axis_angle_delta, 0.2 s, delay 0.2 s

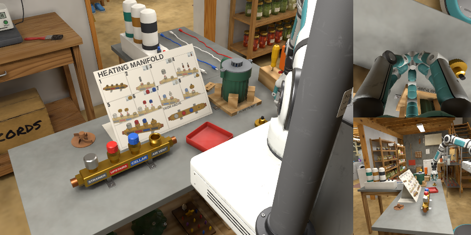R 458 -450 47, 0 0 -100, 60 80 0, 23, tips 0 -18 147, 17 -6 147, 12 17 146, -11 16 146, -16 -5 147. Base. Camera -226 468 783, 70 -41 -59, -53 -85 -4

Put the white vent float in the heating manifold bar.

gripper: 1.0; thumb: 0.0 0.8 0.0; index: -0.8 0.3 -0.1; middle: -0.4 -0.6 0.0; ring: 0.4 -0.6 0.0; little: 0.9 0.3 -0.1
base: 0.0 0.0 0.0
